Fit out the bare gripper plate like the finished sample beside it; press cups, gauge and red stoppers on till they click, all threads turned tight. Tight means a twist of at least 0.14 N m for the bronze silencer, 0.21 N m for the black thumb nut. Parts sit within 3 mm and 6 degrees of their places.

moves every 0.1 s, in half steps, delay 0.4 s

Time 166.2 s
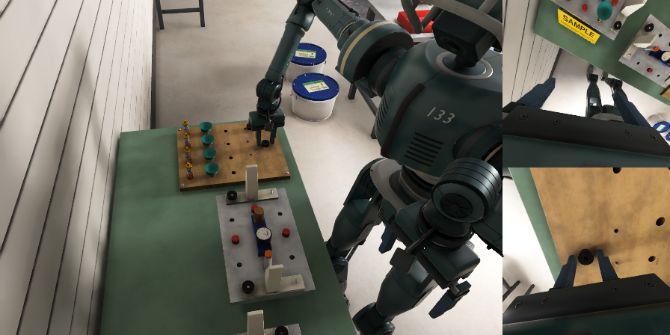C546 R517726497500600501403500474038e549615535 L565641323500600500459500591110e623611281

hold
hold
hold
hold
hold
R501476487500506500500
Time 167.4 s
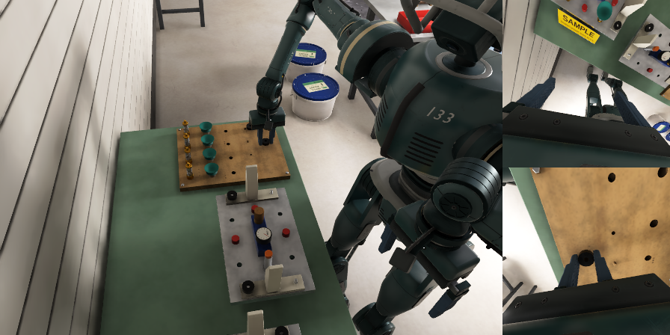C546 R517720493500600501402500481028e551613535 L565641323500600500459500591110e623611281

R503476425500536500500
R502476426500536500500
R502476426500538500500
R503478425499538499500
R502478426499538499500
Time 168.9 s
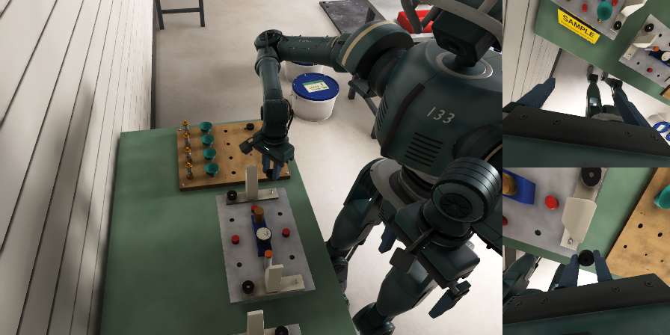C546 R518699431501600501436500577028e515645504 L565641323500600500459500591110e623611281

R500502500
hold
hold
hold
hold
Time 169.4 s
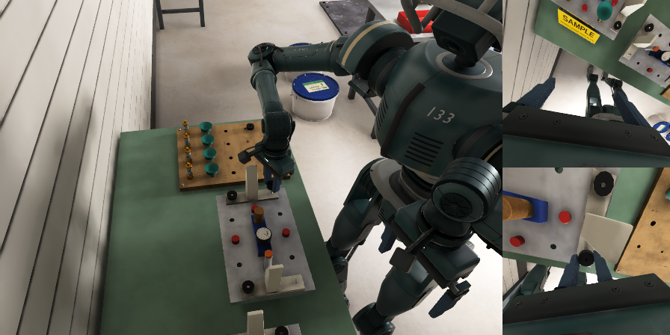C546 R518702426500600500442500581028e514647501 L565641323500600500459500591110e623611281

R500502500501500499500
R500508500
R499512499501502499500
R500514500
R500516500
R500514500
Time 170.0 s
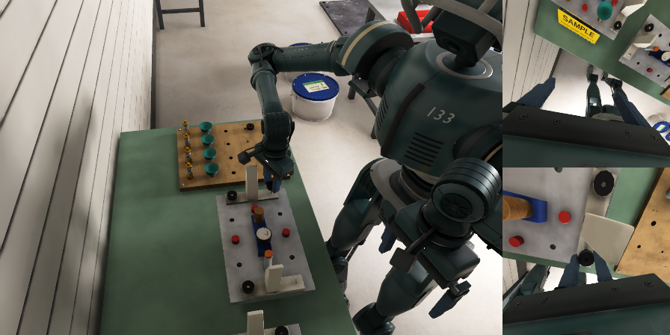C546 R518703426501600501442500581028e514648500 L565641323500600500459500591110e623611281

R497510500
R497504500
hold
hold
R497502500500536500500
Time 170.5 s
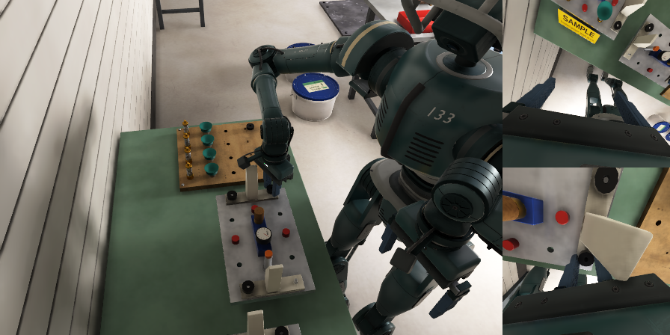C546 R518706426501600501442500582028e514649500 L565641323499600500459500591110e623611281

R497502500500574500500
R497502500500586500500e504506501
R497502500501580501510
R497502500501550501505
R496500502499518501500
R481496507499504510500
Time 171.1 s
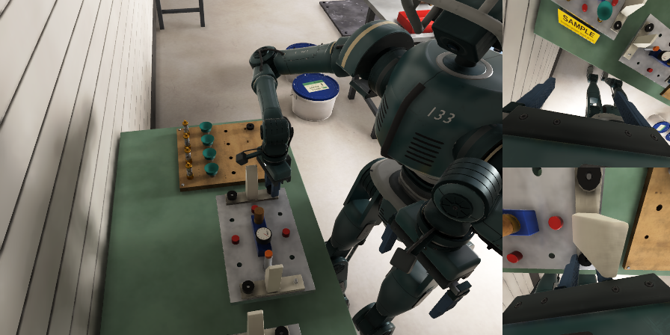C546 R518706426502600501474500597027e515650500 L565641323499600500459500591110e623611281

R469496510501500517500
R479498497501498511500
R495498485
R533500484
R565500494
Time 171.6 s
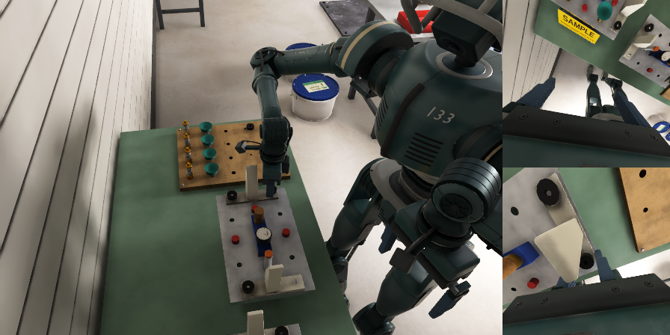C546 R515706427497600501505499600033e516650501 L565641323500600500459500591110e623611281

R554500506
R516500515500500500500
R467500516
R435502506
R447502496
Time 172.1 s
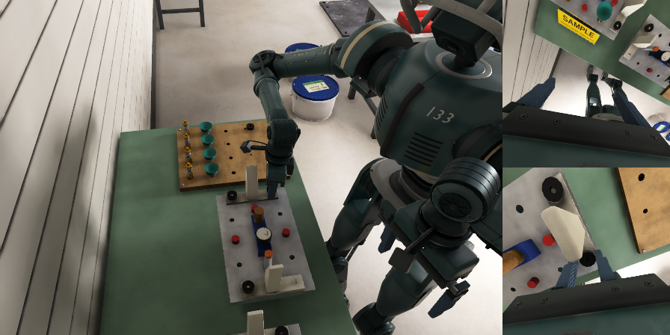C546 R522706425493600501504499600032e516653499 L565641323500600500459500591110e623611281

R484500488
R532500486
R563500492
R553498504
R516498515
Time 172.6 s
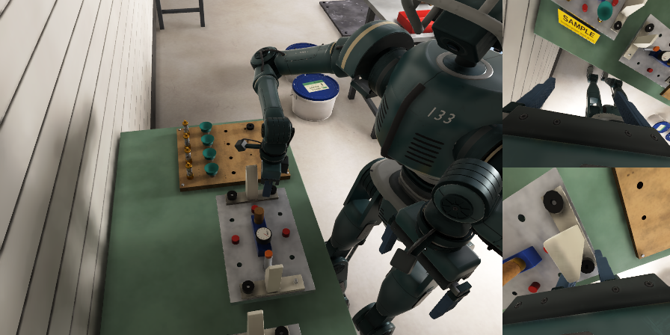C546 R513706426493600501504499600032e515651500 L565641323500600500459500591110e623611281

R467502516
R437502508e496476513
R447502496
R482502487
R533500484
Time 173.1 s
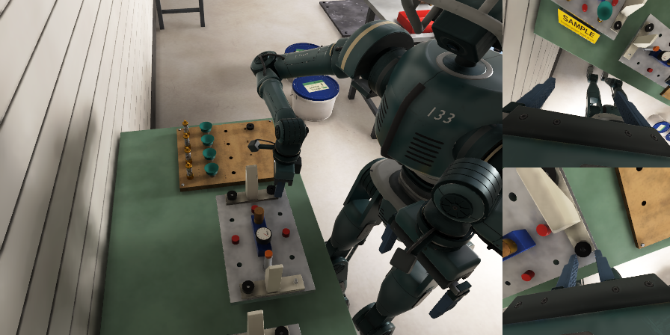C546 R522706427492600502504499600032e516653500 L565641323499600500459500591110e623611281

R565500494
R551500506
R516500515
R467500516
R435500506
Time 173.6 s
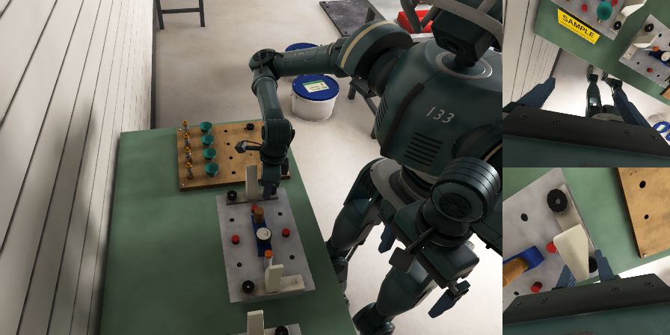C546 R518706425493600502505498600033e515653498 L565641323500600500459500591110e623611281

R445500496
R484500488
R533500484
R563500492
R553500504
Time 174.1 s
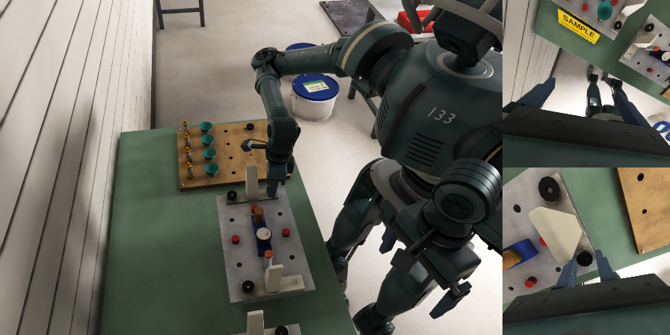C546 R514706427493600501504499600033e516651501 L565641323500600500459500591110e623611281

R518500516
R467500516
R435502506
R447502496
R482500487
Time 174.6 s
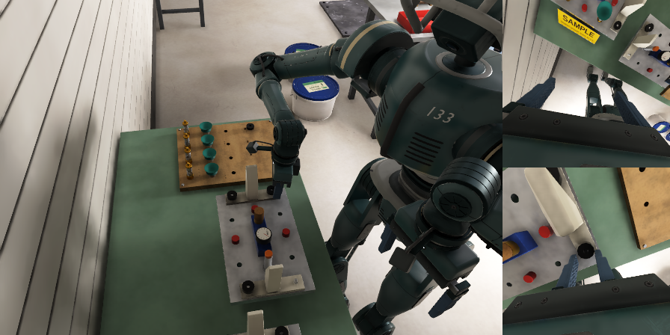C546 R523706426492600502504499600032e516653500 L565641323500600500459500591110e623611281

R533500484
R563500495e498510487
R551500506
R515500516
R467500516
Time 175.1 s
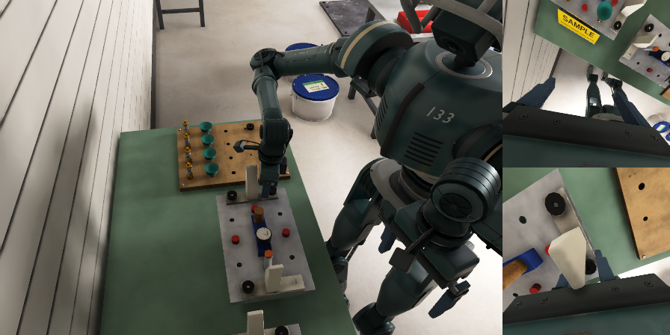C546 R514706425493600501505499600033e515653499 L565641323500600500459500591110e623611281

R435502506
R445500496
R485500487
R533500484
R562500494
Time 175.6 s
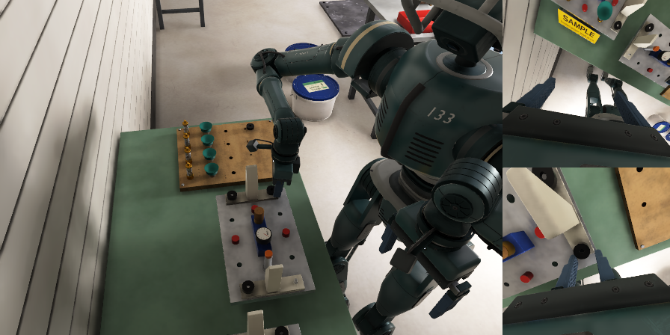C546 R520706427493600501504500600034e516651501 L565641323499600500459500591110e623611281

R551500506
R516500515
R467500516
R435500506
R447500496
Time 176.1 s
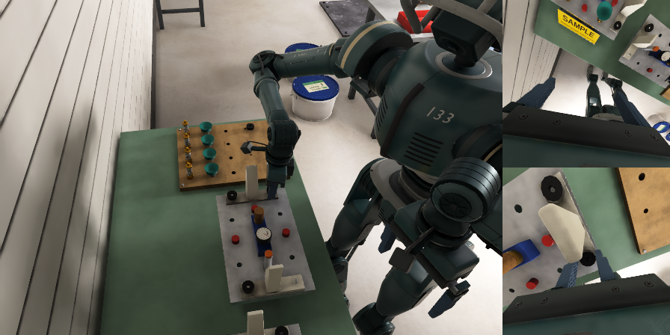C546 R522706425493600501504499600032e516653499 L565641323500600500459500591110e623611281

R485500487
R532500486
R562500494
R551500506
R515500516
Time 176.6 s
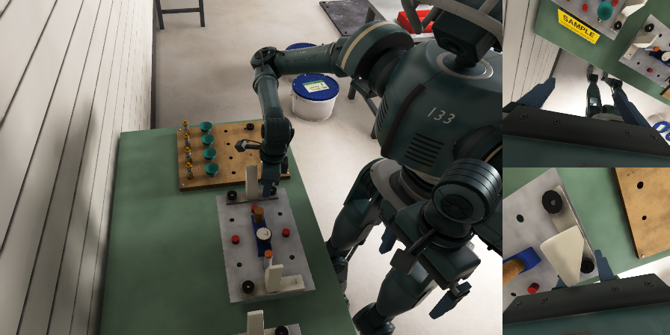C546 R514707427493600501504499600032e516651501 L565641323500600500459500591110e623611281

R467500516
R435502506
R447502496
R482500487e489498482
R532500486
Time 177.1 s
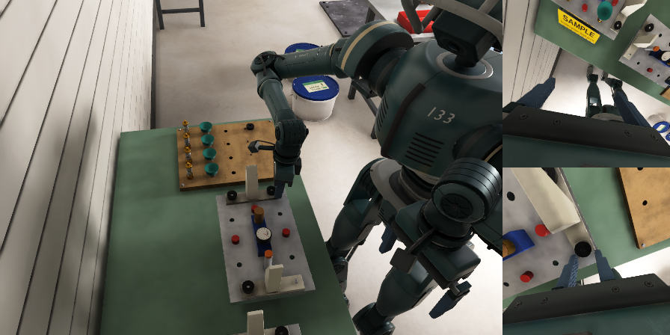C546 R522707427493600501504499600034e516652501 L565641323499600500459500591110e623611281

R562498494
R558498504499500499500
R521500513
R467502516
R435502506
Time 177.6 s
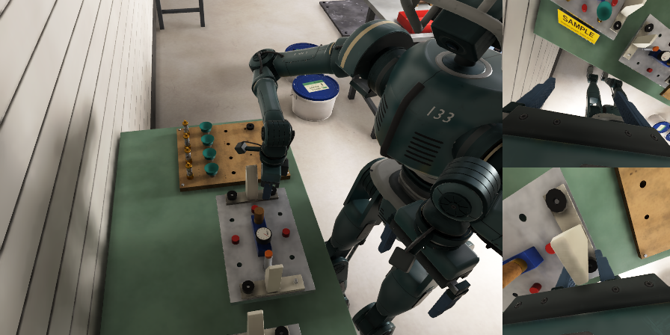C546 R517707426492600502505498600033e515653499 L565641323500600500459500591110e623611281

R439500496
R479502487
R529502486
R563500495
R557498506
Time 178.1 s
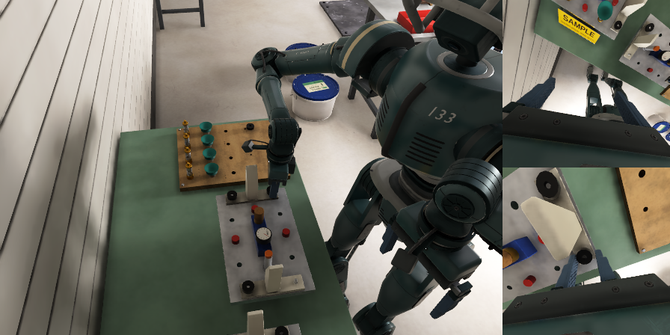C546 R515707427493600501504499600033e516651501 L566641323499600500459500591110e623611281

R522498514500500497500
R486502509499500489500
R467504497499500483500
R471502496499502489500
hold
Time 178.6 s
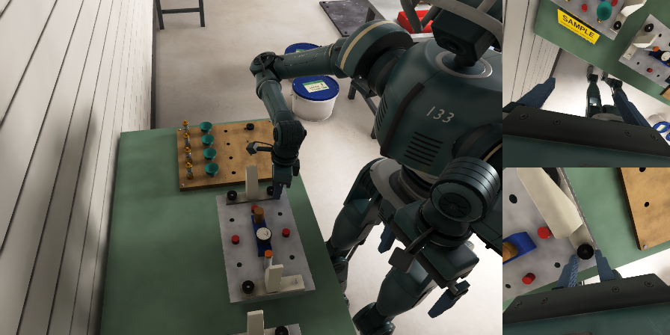C546 R523707426492600502504499600032e516653500 L565641323499600500459500591110e623611281

hold
hold
R500500500500454500500
R500500500500416500487e490482499
R500500500500440500500
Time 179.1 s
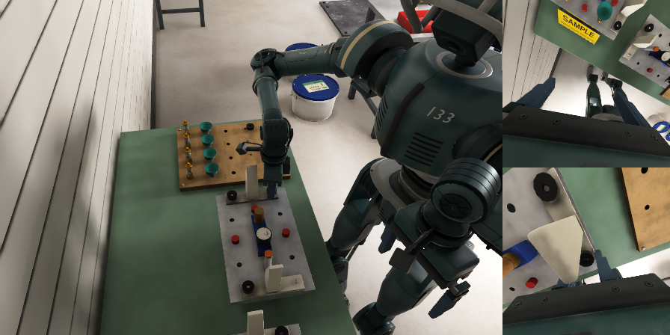C546 R518707426501600501505499600032e516652501 L565641323500600500459500591110e623611281

hold
hold
R499500501501506499500
R499500501501536499500
R499500501500568500500
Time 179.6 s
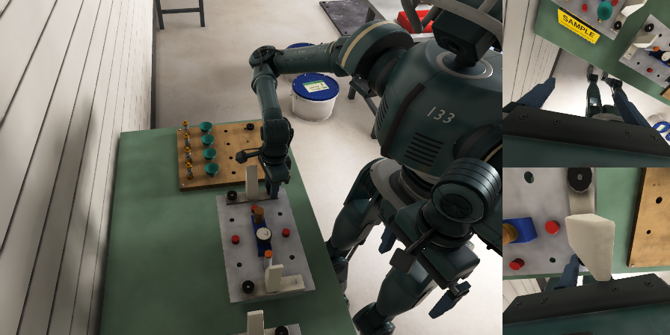C546 R518707426501600501465499594028e515649500 L565641323500600500459500591110e623611281

R499500501501582501500
R500500500501578501490
R499500501501552501500
R500500500500520500490
hold
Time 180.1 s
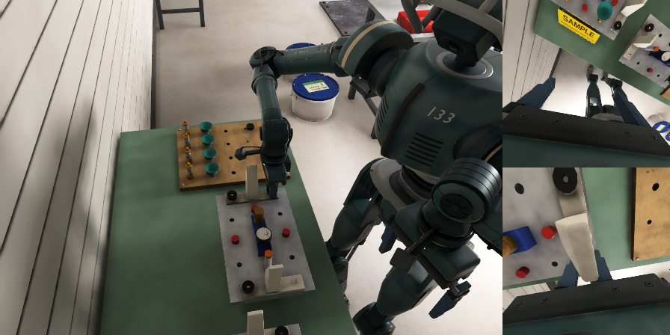C546 R518707426502600501497499600027e516651500 L565641323500600500459500591110e623611281

hold
hold
hold
R500500500500540500500
R500500500501572501500
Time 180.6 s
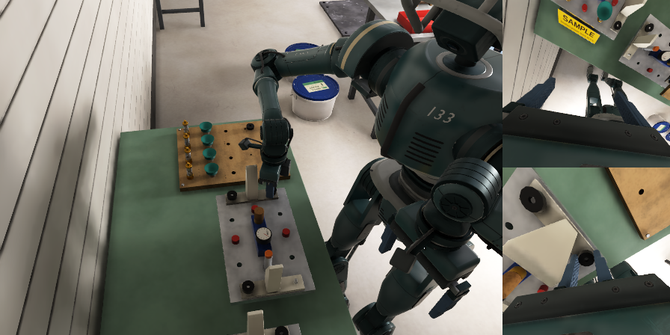C546 R518707426501600501527499596028e516652501 L565641323500600500459500591110e623611281

R500500500501554499500
R500500500501520499500
R500500500500504500500
hold
hold
R500500500500500500511
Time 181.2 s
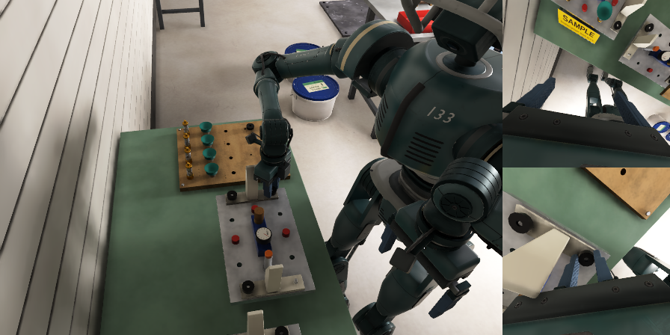C546 R518707426502600501559498581028e517654500 L565641323500600500459500591110e623611281

hold
hold
hold
hold
hold
R501474501
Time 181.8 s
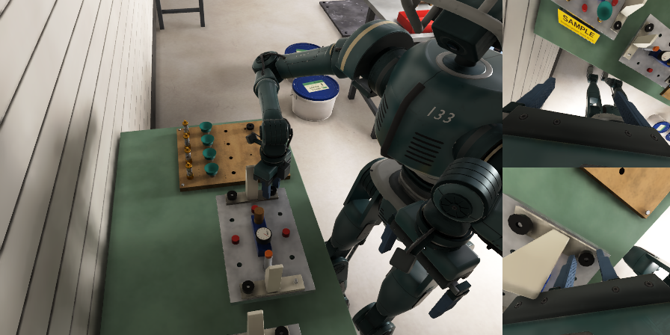C546 R518707426502600501559498581038e517654500 L565641323500600500459500591110e623611281

R499452510
R492456541500492500500
R488474573500482500500
R485494591500478500500
R484508596500476500500
R484514596500476500500
R484518599500476500500
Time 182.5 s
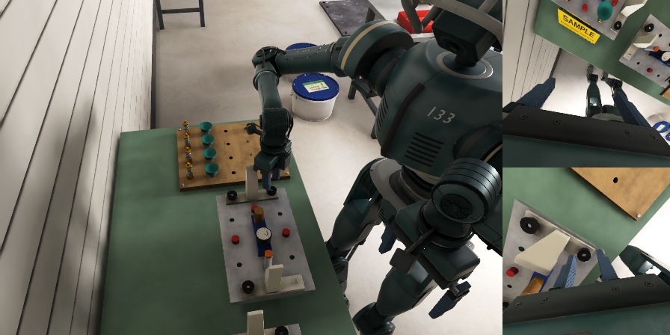C546 R517699432501600501555499583038e520646509 L565641323500600500459500591110e623611281

R484518596500476500500
R484518599501476501500
R484518596501476501500
R482518597500474500500
R484518596500474500500e546448517
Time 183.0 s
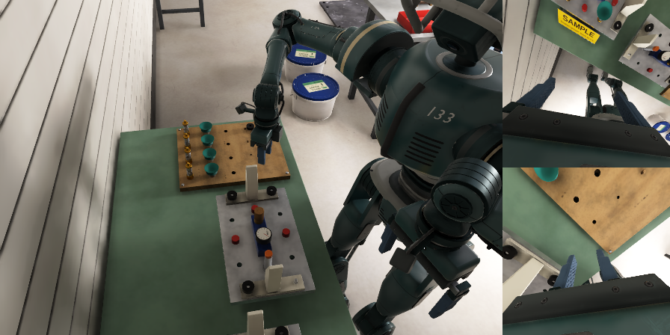C546 R513701459501600501535499594038e537627529 L565641323500600500459500591110e623611281

R482518597499476501500
R484518596499476501500
R485520597500476500500
R484522596500474500500
R484528593501474501500
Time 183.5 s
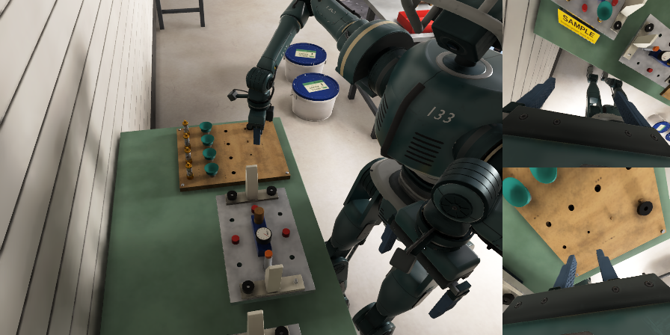C546 R509706486500600501512499599038e550611535 L565641323500600500459500591110e623611281

R487536580501478501500
R489542566500480500500
R493542537500488500500
R498538511
R500522500
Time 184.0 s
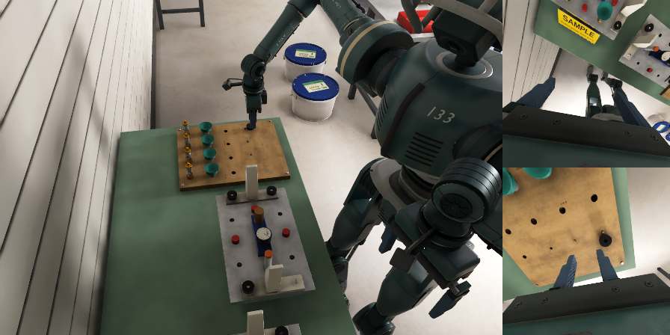C546 R505712510500600501491499600038e554606535 L565641323500600500459500591110e623611281

hold
hold
R500500500500498500500
R500500500
hold
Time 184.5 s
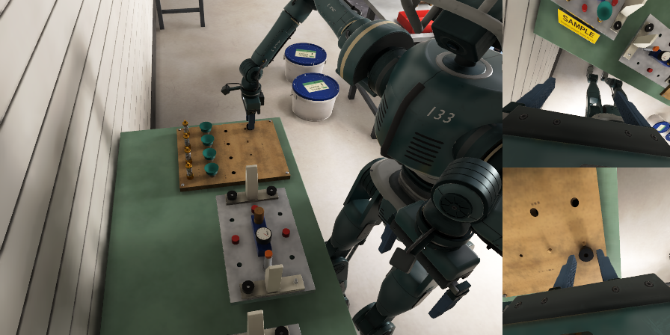C546 R504722520500600501482499598038e550610535 L565641323500600500459500591110e623611281

hold
hold
R500514500500504500500
R503526500500506500500
R503522500500504500500
hold
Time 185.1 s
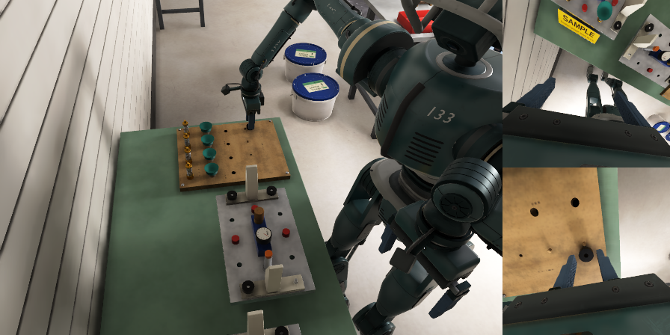C546 R504722520500600501481499598038e550610535 L565641323500600500459500591110e623611281

hold
R500500500500500500481
hold
hold
hold
